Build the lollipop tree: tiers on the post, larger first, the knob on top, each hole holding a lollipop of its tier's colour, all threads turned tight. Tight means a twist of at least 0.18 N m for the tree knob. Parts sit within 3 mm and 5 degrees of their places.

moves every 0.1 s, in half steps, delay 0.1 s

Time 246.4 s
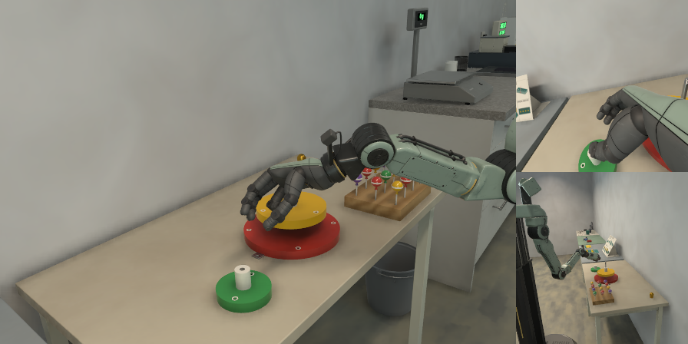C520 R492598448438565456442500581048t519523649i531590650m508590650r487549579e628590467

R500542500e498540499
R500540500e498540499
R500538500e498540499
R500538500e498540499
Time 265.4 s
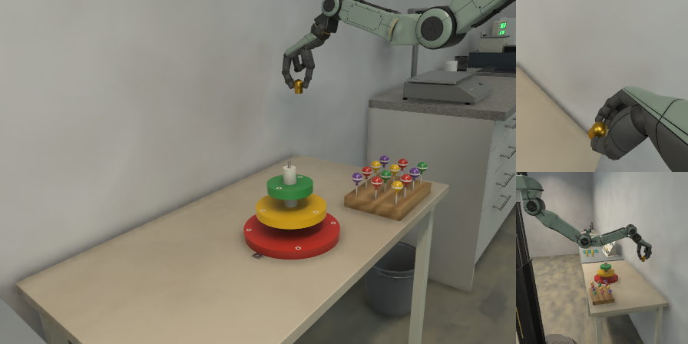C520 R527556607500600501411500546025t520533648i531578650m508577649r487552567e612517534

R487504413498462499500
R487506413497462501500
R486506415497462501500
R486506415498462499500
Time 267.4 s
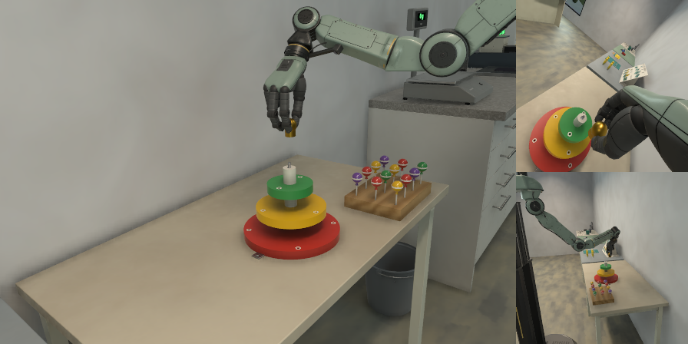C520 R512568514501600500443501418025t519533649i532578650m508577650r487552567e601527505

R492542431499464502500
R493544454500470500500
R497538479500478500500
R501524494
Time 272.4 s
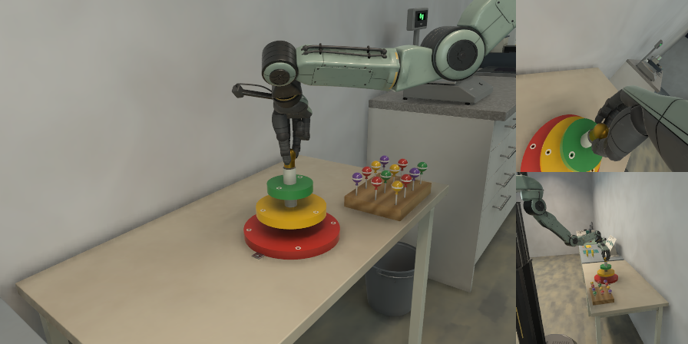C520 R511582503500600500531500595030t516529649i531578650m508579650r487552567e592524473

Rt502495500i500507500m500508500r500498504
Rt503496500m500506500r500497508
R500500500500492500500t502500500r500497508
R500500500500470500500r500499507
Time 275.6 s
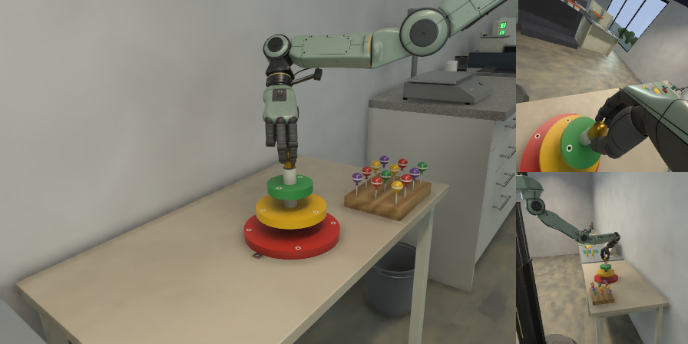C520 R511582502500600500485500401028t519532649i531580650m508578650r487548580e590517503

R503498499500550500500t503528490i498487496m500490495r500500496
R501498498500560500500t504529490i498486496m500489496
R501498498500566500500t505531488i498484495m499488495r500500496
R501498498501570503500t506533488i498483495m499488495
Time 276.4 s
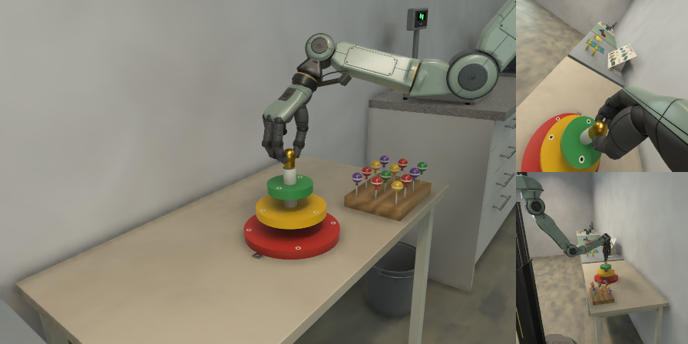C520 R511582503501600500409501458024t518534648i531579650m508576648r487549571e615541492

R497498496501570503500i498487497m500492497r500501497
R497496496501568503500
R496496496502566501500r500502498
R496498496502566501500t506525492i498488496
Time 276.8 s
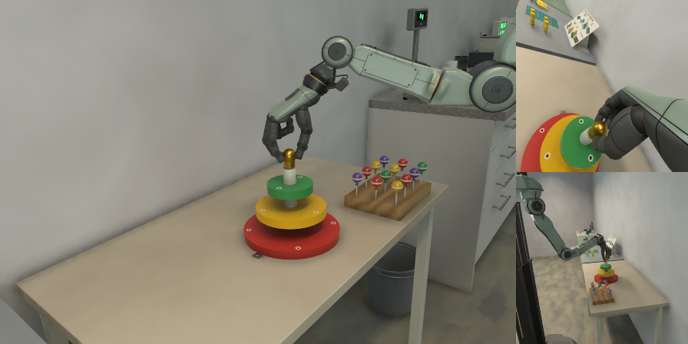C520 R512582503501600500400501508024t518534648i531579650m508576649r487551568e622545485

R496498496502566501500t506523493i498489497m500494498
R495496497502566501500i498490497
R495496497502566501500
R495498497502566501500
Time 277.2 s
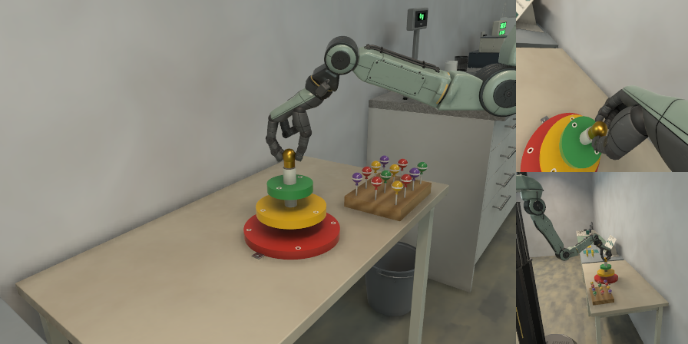C520 R512582503501600500417501555025t518534648i531579650m508577649r487552567e622545480

R495498497502568501500t506524493i498489497
R494496499502572501500t506525492m500493497
R492496498502574501500i498488496
R492498498502576501500
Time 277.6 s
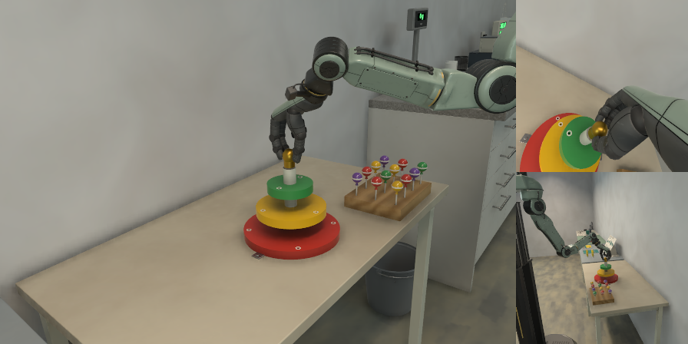C520 R512582502501600500457500590025t518534648i530579650m508577649r487552567e613541475

R493496501502578501500t507526491
R493496501500578500500t506524493i499489497
R493496501500574500500t502510498i499495499m500497499
R492496503502564501500t500499500i499500500m500499500
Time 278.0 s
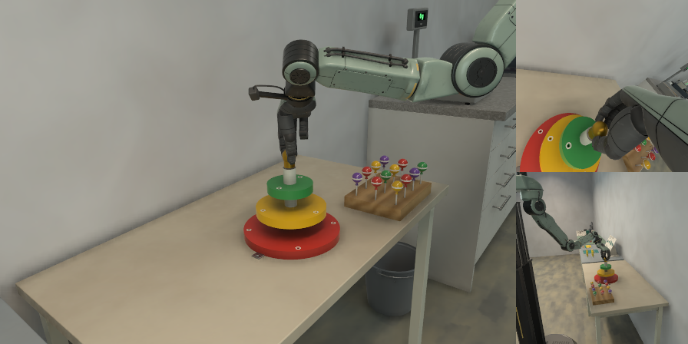C520 R512582502501600500513500599025t517534648i531579650m508577649r487552567e597530473

R494496504502540501500i500501500m500501500
Rt502500500i500501500
R497496501500504500500t501500500i500501500m500501500
Rt501499500i500503500m500502500
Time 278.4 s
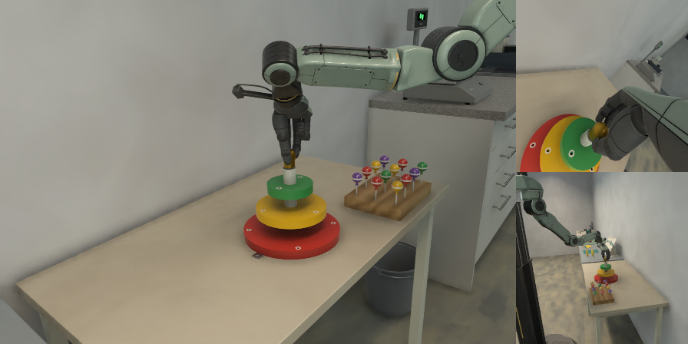C520 R511582502501600500531500595030t517531649i530580650m508579649r487552567e592524473

Rt501495500i500505500m500505500r500499502
R499500502t502494500m500506500r500498506
Rt502497500i500502500m500504500r500499506
R500500500500482500500r500499507
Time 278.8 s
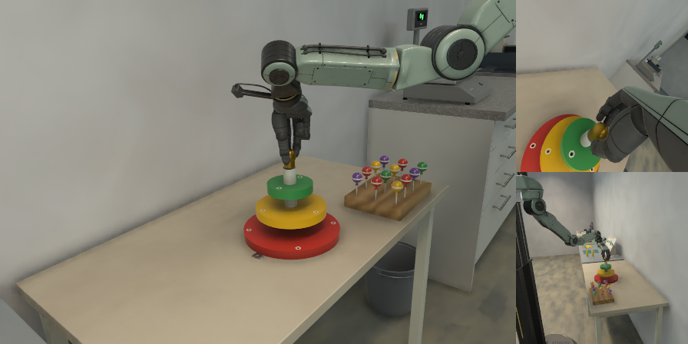C520 R511582502501600500531500595039t518526649i530585650m508585649r487550571e591524473

R500500500500456500500r500499506
R502500501500438500500r500498505
R503500499499428502500r500499503
R502500501499424502500
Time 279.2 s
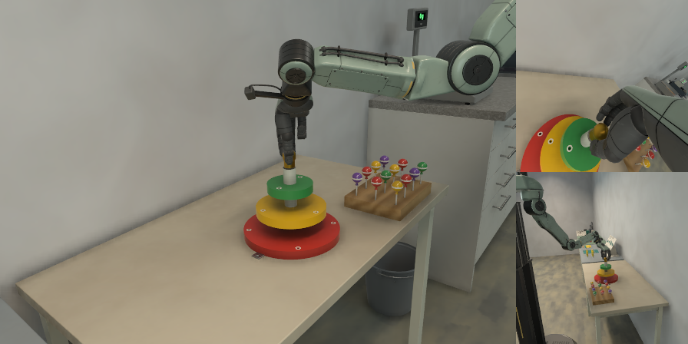C520 R511582502501600500495500600040t519527649i530585650m508585649r487548579e600532473

R502500501500424500500
R500502500500424500500
R500502500499426502500
R500500500499432502500
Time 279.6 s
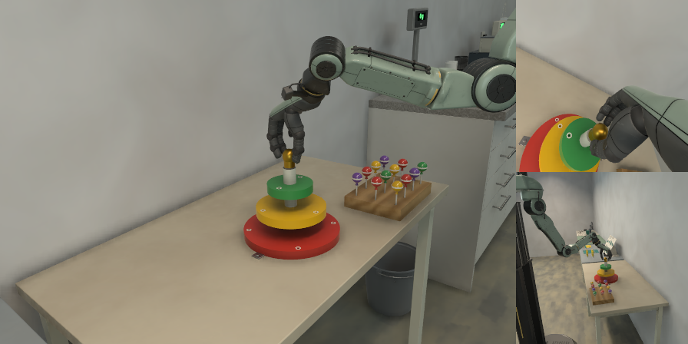C520 R511582502501600501435500576040t519527649i530585650m508585649r487548579e617543477

R502500501499436502500
R502502501499436502500
R500500500498436499500
R500500500498436499500
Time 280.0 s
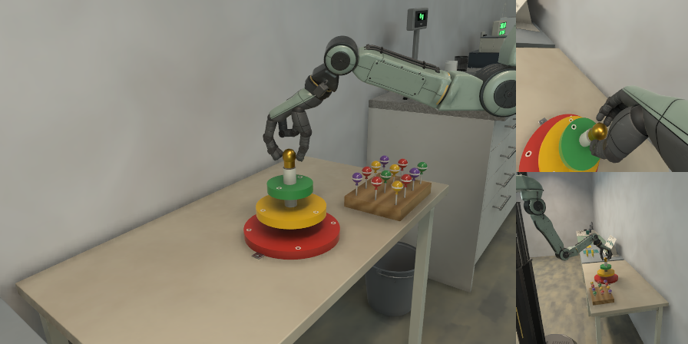C520 R511582502501600501406500535040t519527649i530585650m508585649r487548579e623546481

R497500501497436501500
R499502502497434501500
R500500500498434499500
R500500500498434499500
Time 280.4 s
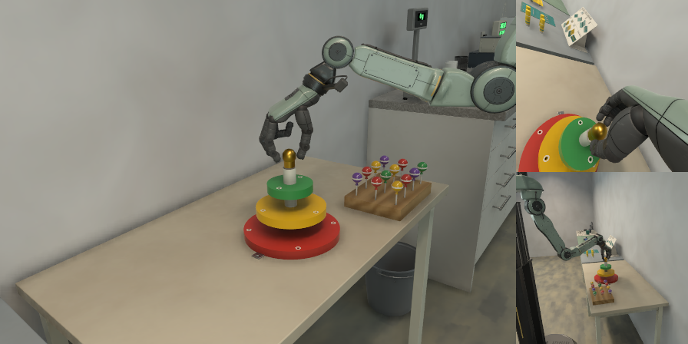C520 R511582502500600501401500486040t519527649i530585650m508585649r487548579e620544487

R500500500498432499500
R500500500498430499500
R500500500498428499500
R500500500499428497500
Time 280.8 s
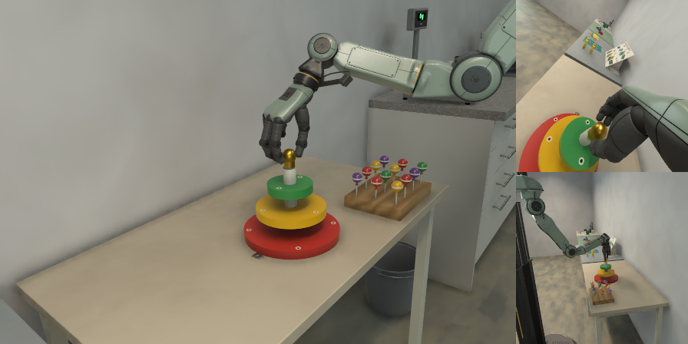C520 R511582502499600501422500437040t519527649i530585650m508585649r487548579e611537495

R500500500497430496500
R500498500497430496500
R500498500498434499500t500503500i500498500m500498500
R500498500500440500500t500505500i500496500m500495500
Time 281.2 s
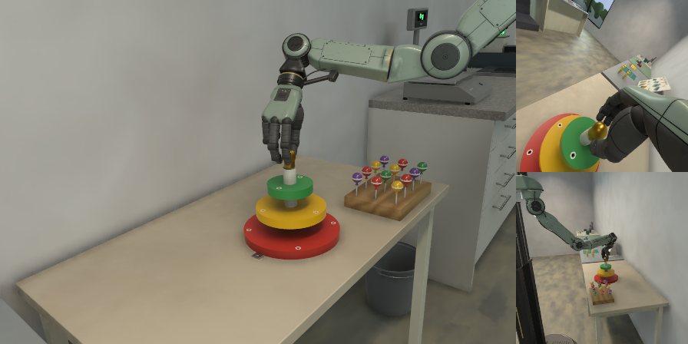C520 R511582502500600500465500406038t519527649i530585650m508585649r487548579e597524501

R502498501500450500500i500496500
R500498500501470498500t500504500i500496500m500496500
R501500498501494498500t500504500i500496500m500496500
R500500500500522500500t500499500i500501500
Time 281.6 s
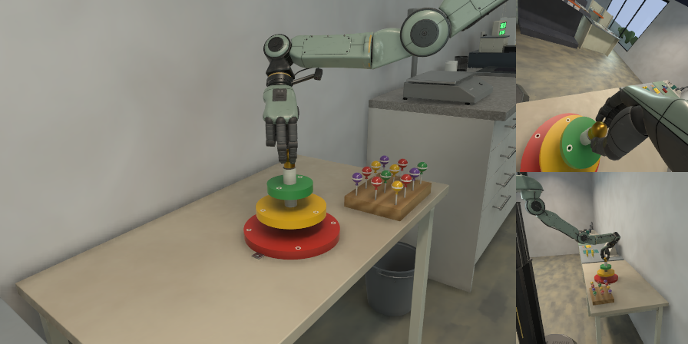C520 R511582502500600501488501401029t519531649i530580650m508579649r487548579e589515503

R502500501500544500500t501508498i500497499m500498499
R503500499500556500500t503524493i499489497m500492497r500500497
R501500498499564502500t504537486i498482494m499485493r500500496
R501500498499568502500t506538485i497481494m499484493
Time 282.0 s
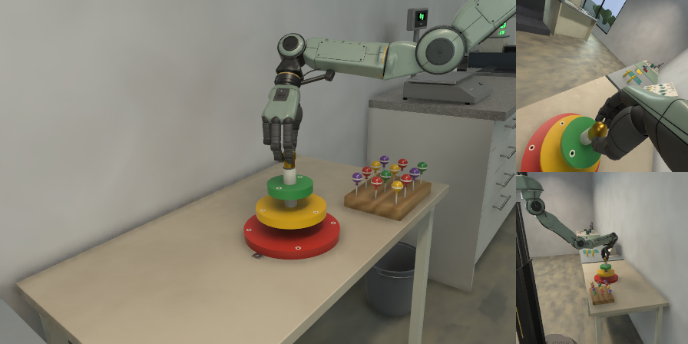C520 R511582503500600500450501413024t518534648i531579649m508577649r487548577e601529500

R499500497500570500500t506539484i497480494m499484493r500500497
R499500497500572500500r500500497
R499500497501574503500t506537486i498481494m500485494r500500497
R497500496501572503500t506534487i498483494m500486494r500501497
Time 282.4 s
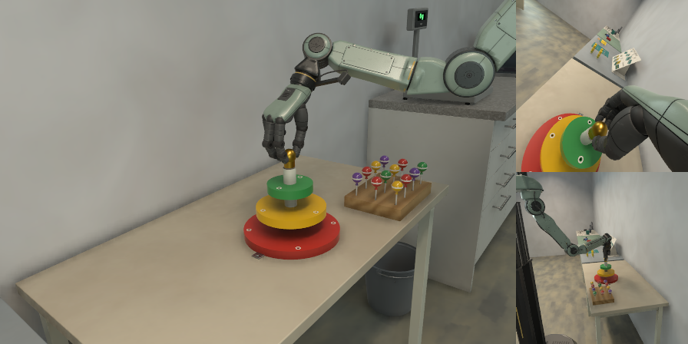C520 R511582503501600500416501446024t518535648i531578650m507576648r487548573e611537495

R496500498502568501500t506531489i498485495m500488495r500501497
R496500498502564501500t506527491i498487496m500490496r500501497
R496500498502564501500t506525493i498488497m500491497r500501497
R496500498502566501500t506524493i498489497m500492497
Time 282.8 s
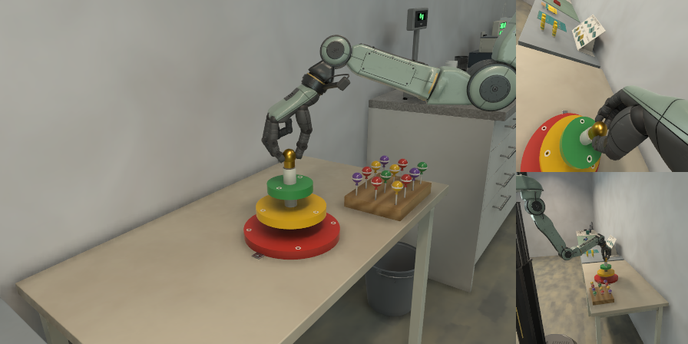C520 R511582503501600500400501501024t518534648i531578650m508576649r487550569e622545486

R497500496502566501500t505523493i498490497r500502498
R497500496501566503500t505521494m500493497
R495500497502566501500t505522494
R495500497502564501500t506523493m500492497
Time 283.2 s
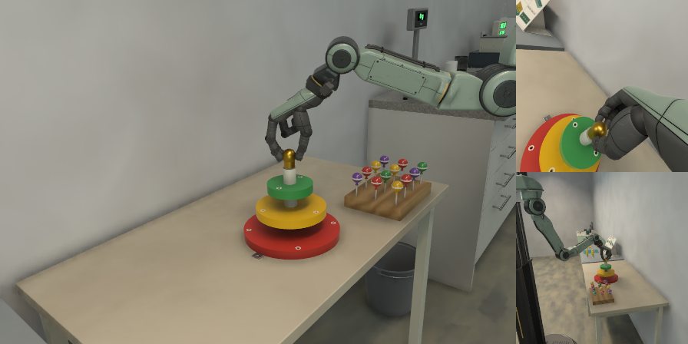C520 R512582503500600500413500549025t518533648i531578650m508576649r487552567e622546480

R495500497502566501500t506525493i498489497
R495500497500568500500t506525492
R494500499500572500500t506526492i498488497m500491497
R494500499503574499500i498488496
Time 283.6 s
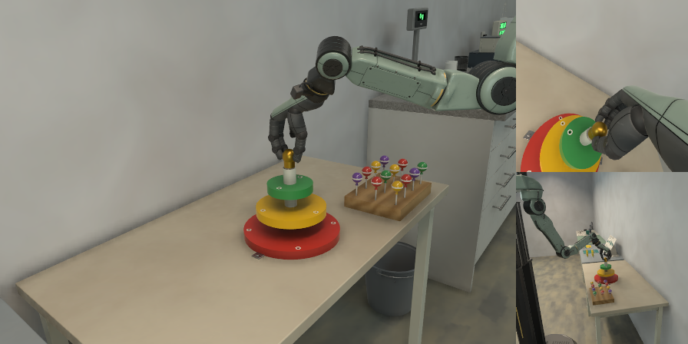C520 R512582502500600499449501586025t518534648i531578650m508576649r487552567e615542476

R494500499503576499500
R493500501500578500500
R493500501500578500500t505516496i499492498m500494498
R493500501503570499500t501504500i500498500m500499500
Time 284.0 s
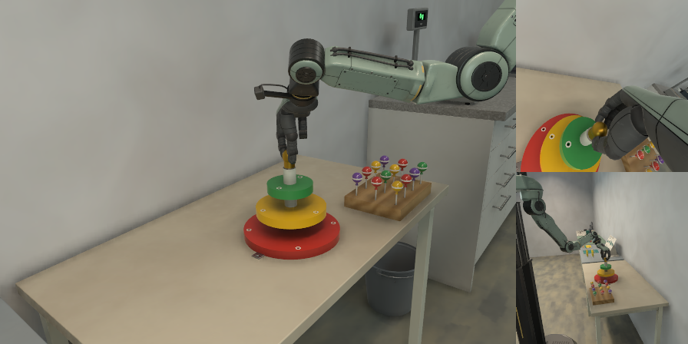C520 R512582502500600499498501600025t518534648i530578649m508576649r487552567e604535473

R493498501503554499500t501500500i500501500m500501500
R495498502501530498500t501500500
Rt502500500i500501500
Rt501500500i500501500m500500499
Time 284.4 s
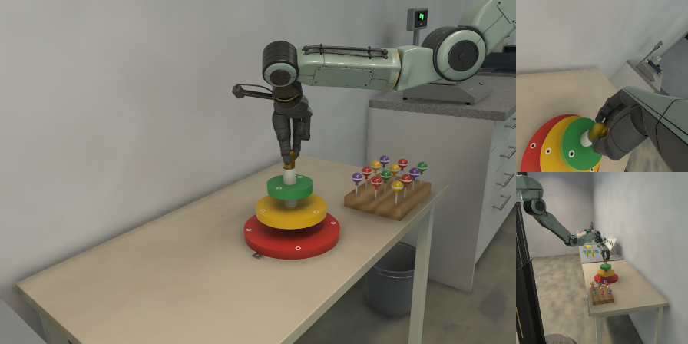C520 R511582502501600501531499595029t517531649i531579650m508579650r487552567e592524473

Rt501497499i500504500m500503499
Rt502495499i500505500m500506500r500498504
Rm500506500r500497507
R500502500500490500500t501498500m500503501r500497508
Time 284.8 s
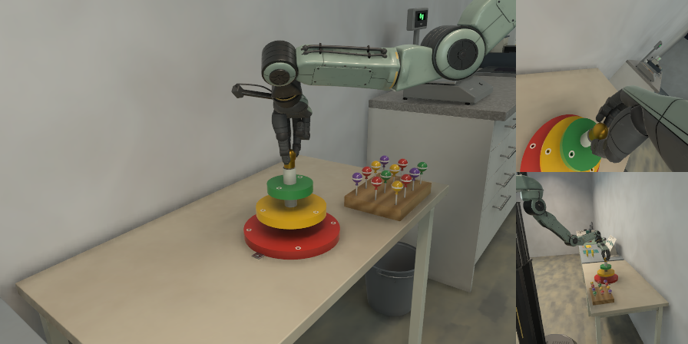C520 R511582502500600501531499595038t519527648i531584650m508584649r487550571e591524473

R500500500500468500500i500501500r500499507
R503500499500446500500t500501501r500500505
R503500499499430502500r500500503
R502500501499424502500r500500502
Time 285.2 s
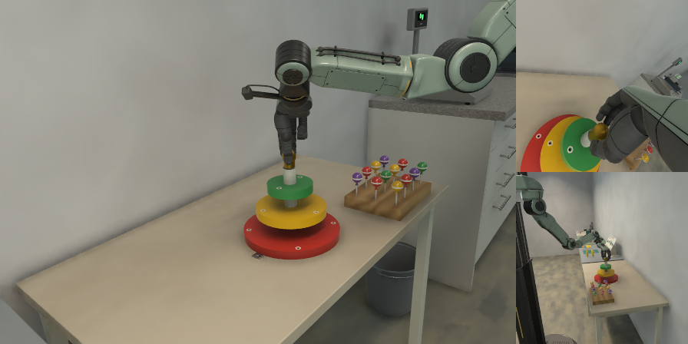C520 R511582502500600500493500600039t519527649i531585650m508585650r487548578e602534473

R502500501500424500500
R500502500500426500500
R500502500500426500500
R500500500499428502500
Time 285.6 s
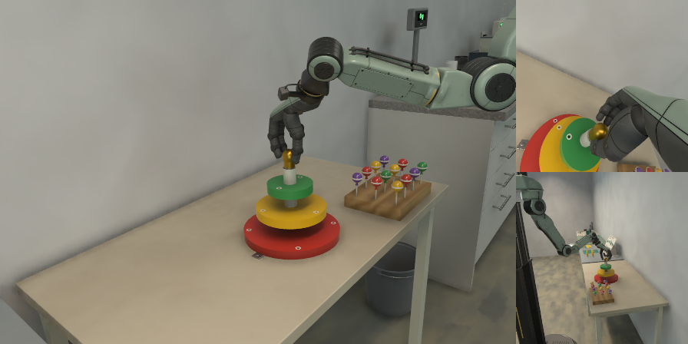C520 R511582502501600501439500580039t519527649i531585650m508585650r487548579e616543476

R502500501499434502500
R502500501497436501500
R500502500498436499500
R499502502498436499500
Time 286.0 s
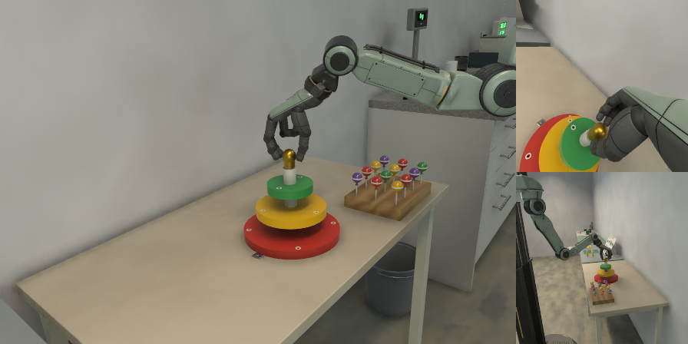C520 R511582502501600501408500540039t519527649i531585650m508585650r487548579e623546481

R497500501497436501500
R498500499497436501500
R500500500498434499500
R502500501498434499500
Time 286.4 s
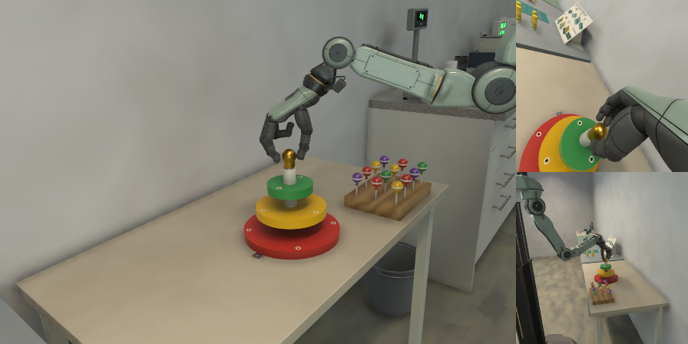C520 R511582502500600501400501491039t519527649i531585650m508585650r487548579e621544487

R500500500498434499500
R500502500498432499500
R499500502498428499500
R500500500498426499500
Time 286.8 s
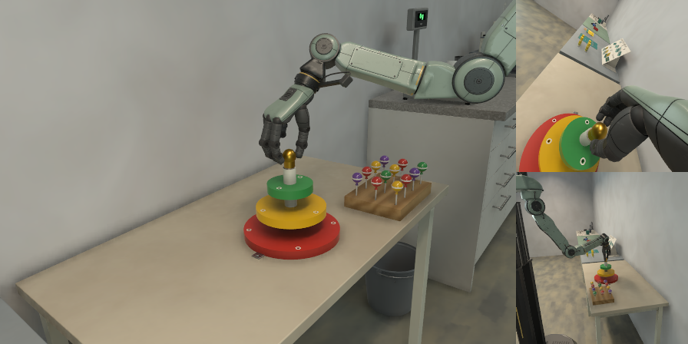C520 R511582502500600501419500441039t519527649i531585650m508585650r487548580e612538494

R500500500498428499500
R500498500499430497500
R500498500499432497500t500502500i500499500m500499500
R500498500498438499500t500506500i500496500m500495500
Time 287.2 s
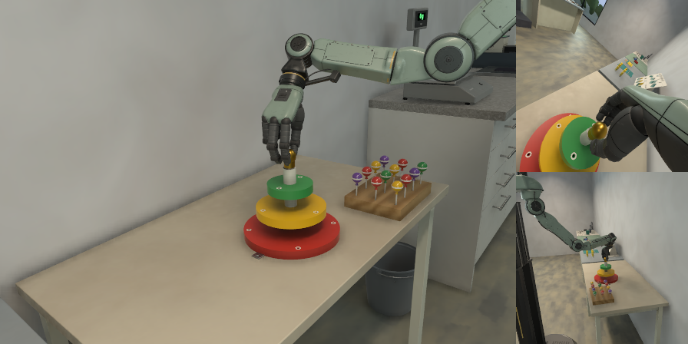C520 R511582502500600501461500408038t519528649i531585650m508585650r487548580e598526501

R500498500500444500500i500496500
R502498501501462498500t500505500i500496500m500495500
R500500500501484498500t500500499i500496500m500495500
R501500498500512500500t500499500i500495500
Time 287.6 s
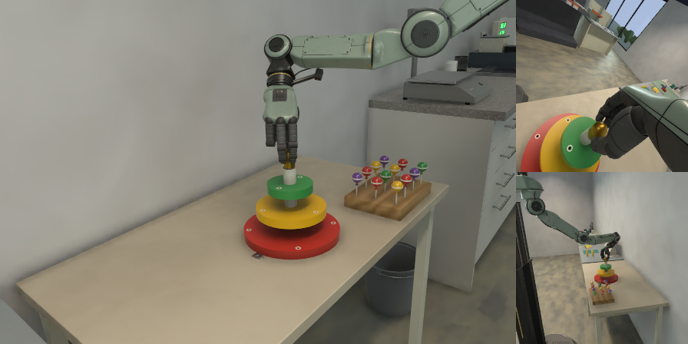C520 R511582502500600500489500401029t519532649i531581650m508579650r487548580e589515503

R501500498500538500500t501512497i499496499m500496498r500500499
R502500501500552500500t503529492i498490497m500491496r500500497
R501500503500560500500t505542484i498484495m499485493r500500496
R500500500499566502500t505538485i498484494
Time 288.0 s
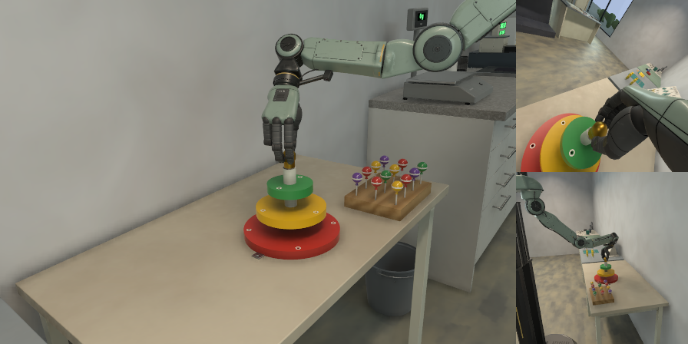C520 R511582503501600500455501411024t519535648i531579650m508577649r487549577e599527500

R499500497501568503500t505535487i498483495r500500497
R499500497502570501500t504532488i498485495m500486494r500500497
R497500496500574500500t504529490i498486496m500488495r500500497
R497500496499574502500t504525492i498488497m500490496r500501497
